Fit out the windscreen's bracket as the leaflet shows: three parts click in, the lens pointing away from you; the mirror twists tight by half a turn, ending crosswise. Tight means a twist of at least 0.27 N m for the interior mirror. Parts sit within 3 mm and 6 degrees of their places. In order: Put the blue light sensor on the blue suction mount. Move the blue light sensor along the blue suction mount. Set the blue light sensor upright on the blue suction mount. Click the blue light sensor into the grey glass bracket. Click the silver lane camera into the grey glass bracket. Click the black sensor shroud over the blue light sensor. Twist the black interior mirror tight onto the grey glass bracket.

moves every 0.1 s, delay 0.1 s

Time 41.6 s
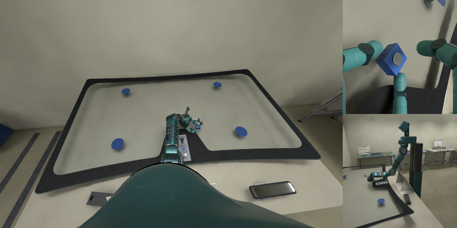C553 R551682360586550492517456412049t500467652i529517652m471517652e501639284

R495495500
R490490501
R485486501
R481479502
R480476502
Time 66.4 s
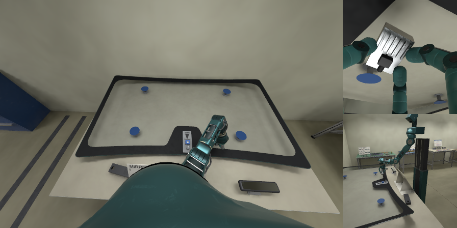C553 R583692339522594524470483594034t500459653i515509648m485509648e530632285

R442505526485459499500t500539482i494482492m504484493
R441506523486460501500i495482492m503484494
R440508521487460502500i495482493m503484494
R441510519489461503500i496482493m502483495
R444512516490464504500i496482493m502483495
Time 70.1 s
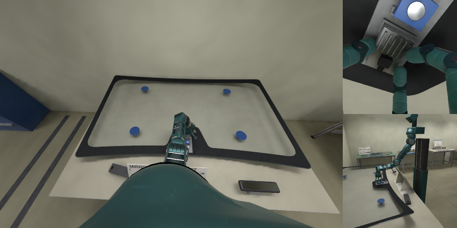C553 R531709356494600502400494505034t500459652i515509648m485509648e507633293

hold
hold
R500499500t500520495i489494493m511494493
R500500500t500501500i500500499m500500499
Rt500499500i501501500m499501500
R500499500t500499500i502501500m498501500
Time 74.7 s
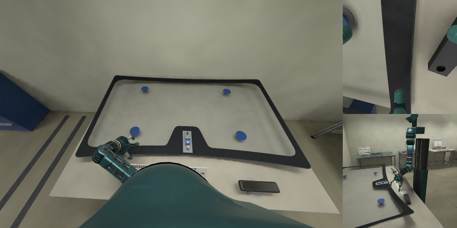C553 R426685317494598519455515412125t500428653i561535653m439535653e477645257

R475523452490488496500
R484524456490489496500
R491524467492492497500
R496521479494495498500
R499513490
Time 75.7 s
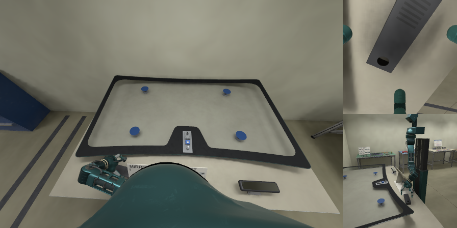C553 R413700291500600500476500403125t500428653i561535653m439535653e471644253

R503519492500499500500t500510500
R502521494t500503500i496498500m504498500
R501520497t500500499i496498500m504498500
R500519499t500499500i496498500m504498500
R500518500t500502500i496498500m503498500
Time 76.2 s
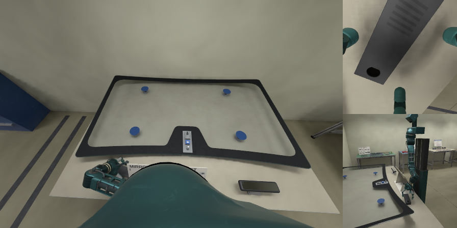C553 R414710289500600500476500403113t500435652i557533652m444533652e472644252

R500516500t500503500
R500512500t500504500i494497500m506497500
R500509500t500513500i483490499m518490499
R501505500t500500501i498499500m502499500
Rt500498500i505503500m495503500
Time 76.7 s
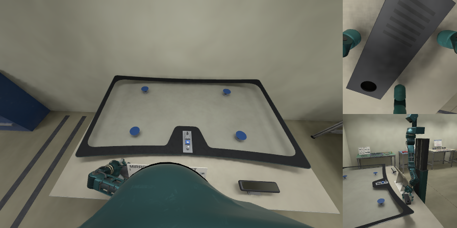C553 R414717288500600500476500403097t500441652i548528652m452528652e471644252

hold
hold
Rt500504500i497498500m503498500
Rt500509500i491495500m509495500
Rt500513500i490494500m510494500
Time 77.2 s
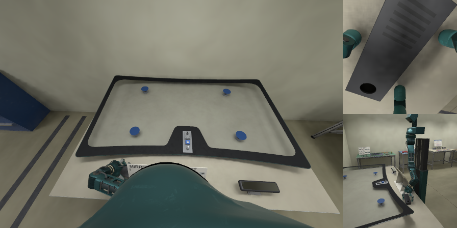C553 R414718288500600500476500403104t500440652i552530652m448530652e471644252

Ri490494500m510494500
Ri490494500m510494500
Ri490494500m510494500
Rt500499500i490494500m503498500
Rt500506499i494497499m506497499
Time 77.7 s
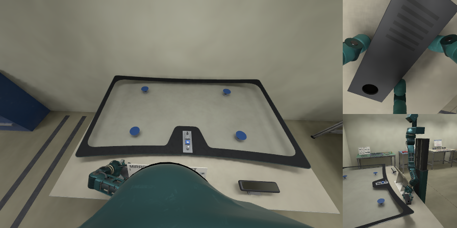C553 R414718288500600500476500403075t500450653i539522653m462522653e471644252

Rt500521496i483490494m519489494
Rt500533491i471483486m532481485
Rt500536489i467480483m534479483
R500497500t500538489i473483487m527483487
R499492501t500538490i482487492m519486491
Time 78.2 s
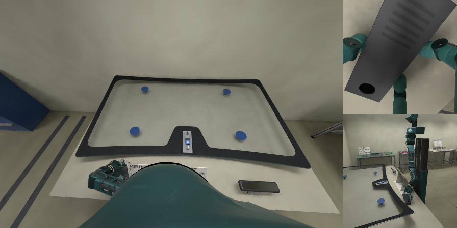C553 R414718288500600500476500403058t500447652i526515649m474515649e471644252

R498482504501501500500i484487493m517486492
R497470508503502500500i485486493m516485492
R496457517506505501500i485485492m516484491
R497449526509509501500i486484492m515483491
R503447533511513502500i486483492m514482491
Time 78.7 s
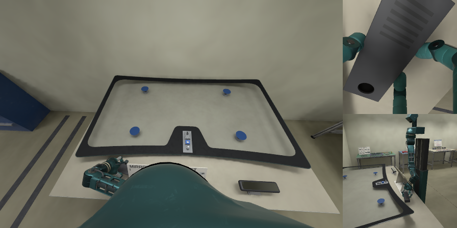C553 R413705292500600505473504404057t500446652i525514649m475514649e471644252

R510450536511516502500i487482492m514481491
R523456537511518503500i488482492m513481491
R533462536510520504500i488482492m512481491
R544471533509521505500i489481492m512480491
R551479530508522505500i490481493m511480492
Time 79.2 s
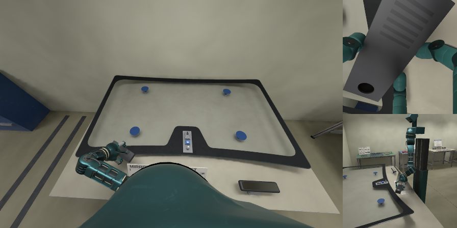C553 R421680311498597524446519418057t500446652i525514649m475514649e471643256

R556486527507522506500i490481493m510480492
R559490524506521506500i491480493m510479492
R561493521505521506500i492480493m509479492
R561495519505521506500i493480493m508479492
R562497517505521507500i493479494m507478493
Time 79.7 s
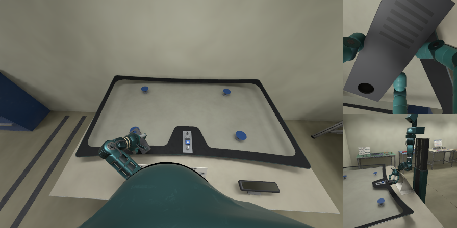C553 R450673325499594535417519448057t500446652i525514649m475514649e484647256

R562498515505521507500i494479494m507478493
R563499512505521507500i495479494m506478493
R563499510505521507500i495479494m506478493
R564500509505522508500i495479494m506478493
R564500507506522508500i495478493m507478493
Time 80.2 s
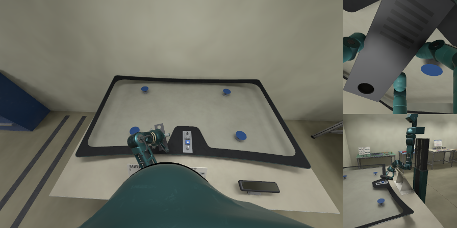C553 R484671333501590543402509485057t500447652i525515649m475514649e495649252

R564501505506522509500i495478493m506478493
R564501502506522509500t500538489i495478494m506478493
R564500500507522510500i495479494m506478493
R564500498508523510500i495479494m506478493
R564500496508524511500i495479494m506478493
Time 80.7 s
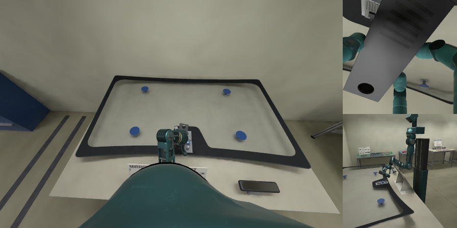C553 R518671335504586552403490524058t500447652i525515649m475514649e500649249

R564499494509524512500i495479495m506478494
R564499493510525513500i495479495m506478494
R564499492510525514500i495479495m506478494
R564499492511526516500i495479495m506478494
R563499492511527518500i495479495m506478494
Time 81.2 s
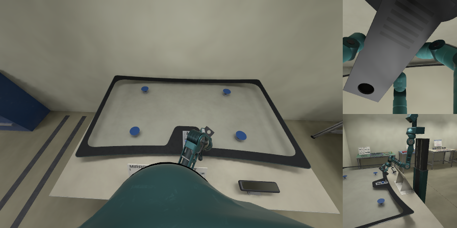C553 R552671331510577563428462558058t500447652i525515649m475514649e505648253

R563500495512530522500i495479495m506478494
R562500499513532525500i495479495m506478494
R554501507512533527500i495479495m506478494
R542502517511533529500i495479495m506478494
R526504531508533531500i495479495m506478494
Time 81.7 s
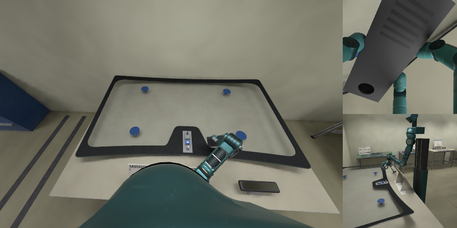C553 R584671331517567572488429569058t500447652i525515649m475514649e524643263

R510506542505533532500i495479494m506478494
R492508550502533532500i495479494m506478494
R476510551498532531500i495479494m506478494
R461511547494530528500i495479495m506478494
R451512538491528525500i495479495m506478494
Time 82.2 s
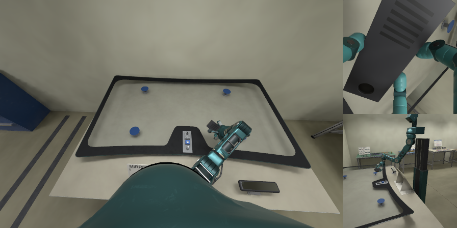C553 R587675352520572566565440546058t500447652i525515649m475514649e538631278

R443512525487525522500i495479495m506478494
R439513512485522519500i495479495m506478494
R437513500484519515500i495479495m506478494
R438513490483517513500i495479495m506478494
R440513483482515511500i495479495m506478494
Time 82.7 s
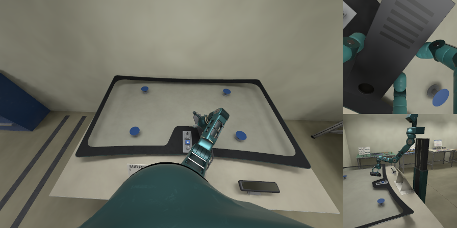C553 R558682363513591539596478518058t500447652i525515649m475514649e530629288

R443514479482513510500i495479495m506479494
R447515477484511509500i495479495m506479494
R453515478486509507500i496479495m506479494
R465516482489506505500i496479495m506479494
R477515487492504503500i496479495m506479494
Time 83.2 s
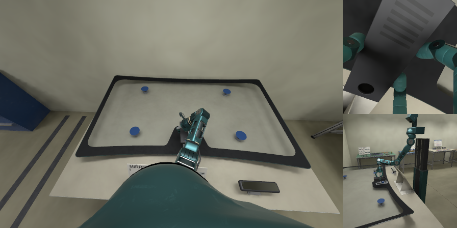C553 R528690352503600508600497499058t500447652i525515649m475514649e518635286

R488510493i496479495m506479494
Ri496479495m506479494
R500500500500500501500i496479495m506479494
R501499500i496479495m506479494
Ri496479495m506479494
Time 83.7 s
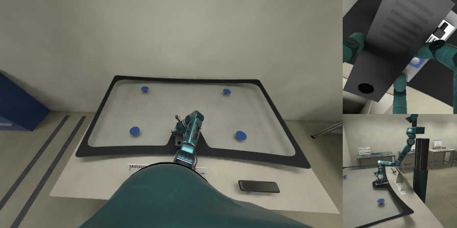C553 R522694348500600500600500495058t500447652i526515649m475514649e516636285

Ri496479495m506479494
Ri496479495m506479494
R506500499i496479495m506479494
R515500498i496479495m506479494
R522500497i496479495m506479494
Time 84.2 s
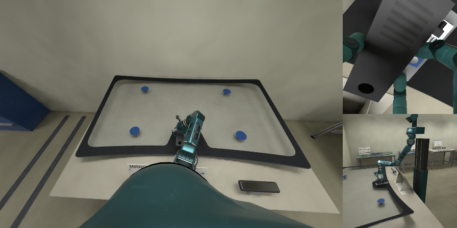C553 R524694348500600500600500495058t500447652i526515649m475514649e517636285

R524500497500500501500i496479495m506479495
R522501496i496479495m506479495
R520500497i496479495m506479494
R517500497i496479495m506479494
R516500498i496479495m506479494
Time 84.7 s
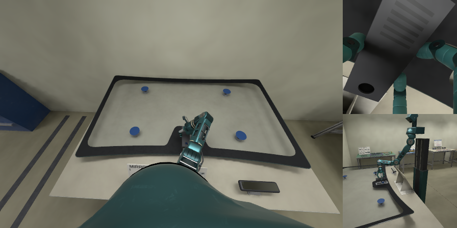C553 R535694346499600500600501495058t500447652i526515649m475515649e522634286

R512506498i496479495m506479494
R506515499501500500500i496479495m506479494
R501521500i496479495m506479494
R500520500i496479495m506478494
R500516500i496479495m506478494
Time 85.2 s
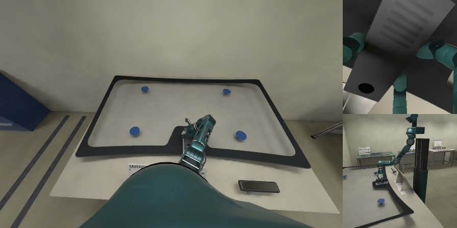C553 R539701345498600501600502495058t500447652i526515649m475515649e525632287

R499513500i496479495m506478494
R500510500i496479495m506478494
R500509500i496479495m506478494
R500507500i496479495m506478494
R500506500i496479495m506478494
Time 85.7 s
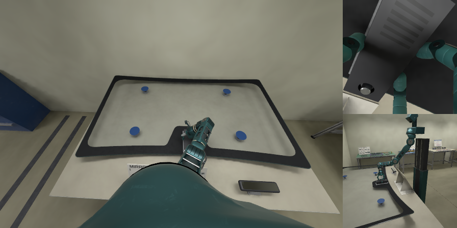C553 R539707345499600501600501495058t500447652i526515649m475515649e526631289

R500504500i496479495m506478494
Ri496479495m506478494
Ri496479495m506478494
Ri496479495m506478494
Ri496479495m506478494
R500502500i496479495m506478494
R500505500i496479495m506478494
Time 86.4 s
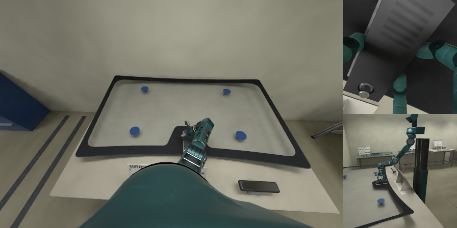C553 R539708345498600501600502495058t500447652i526515649m475515649e526630290

R500508500i496479495m506478494
R499511500i496479495m506478494
R499512500i496479495m506479494
R499512500t500538491i476486488m524486488
R499509501
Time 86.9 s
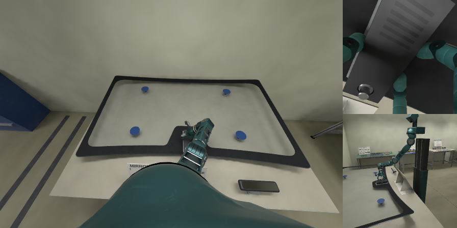C553 R539709347498600502600502495058t500447651i525515649m475515649e527629292

R499504501
R499500500
R499497500
R499496500
hold
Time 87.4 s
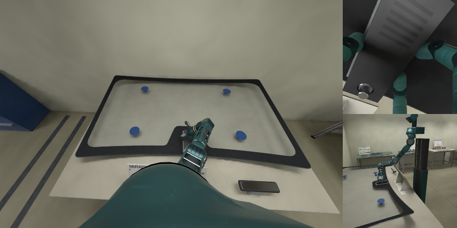C553 R539708345498600501600502495057t500446652i525514649m476514649e526630289

R499497500500500500500
hold
hold
R499498500t500520498i488493495m512493495
R499499500t500500499i499500500m501500500
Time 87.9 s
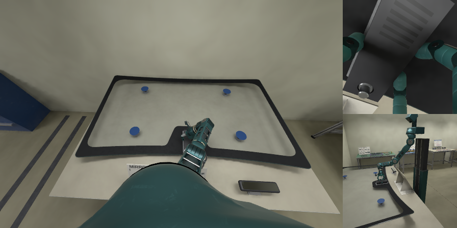C553 R539708345498600501600502495057t500446652i525514649m476514649e526630289

Rt500499500i501500500m499500500
R499499500t500499500i501501500m499501500
R498496501t500499500i502501500m498501500
R499491501t500499500i502501500m498501500
R501481503501500500500t500493500i514508501m487508501
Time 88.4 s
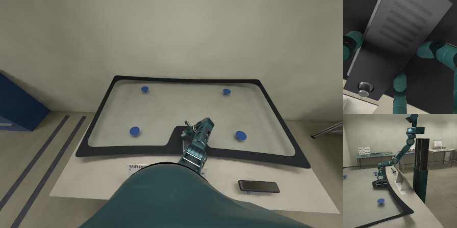C553 R539707345498600501600502495063t500443652i527516650m473516650e526630289

R505474508503501499500t500488500i527515501m473515501
R514471522508503496500t500484501i528516502m472516502
R522471535514504494500t500483501i523513501m477514501
R525473539520506492500t500490500m487508500
R525475537522508492500
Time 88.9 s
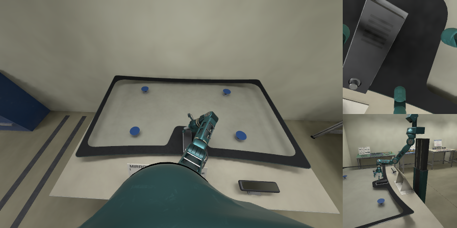C553 R546693357505599516600496491123t500423653i558533652m443533653e527630290

R527476537523510493500t500501500
R529475539522512494500t500503500i501501500
R529476538518514497500t500505500
R528477536514514501500t500505500
R523481529509512502500t500505500
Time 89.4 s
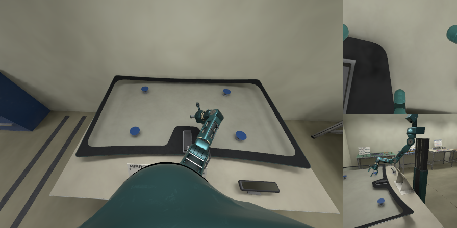C553 R561680378521586547594494468127t500425652i561535652m439535652e529630289

R517486521506509502500
R509492512
hold
R500499500501500500500
R499500499
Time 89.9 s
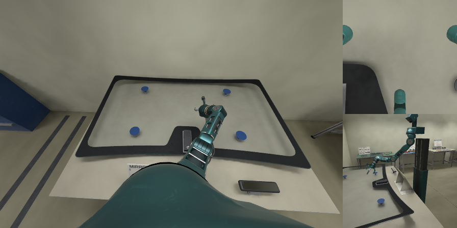C553 R567675385524583551591499458125t500429652i561535652m439535652e533624294

hold
hold
hold
B500500494
B500500485
B500500473
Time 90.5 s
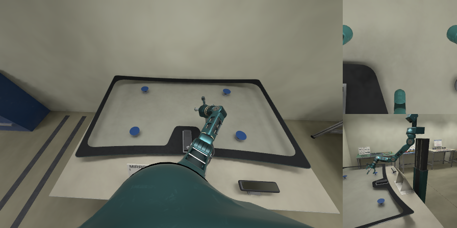C553 R567675385524583551591500458125t500429652i561535652m439535652e533624293

R501500499 B501500462
R502500499 B501500451
R502500500500501500500 B501500442
B500500435
R501500499 B501500429
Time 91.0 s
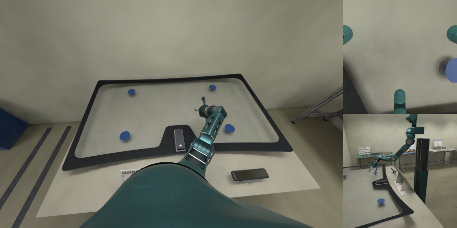C553 R568675385524583551590500457125t500429652i561535652m439535652e533624293

B501500424
B501500420
B501500418
B501500418
B501500420
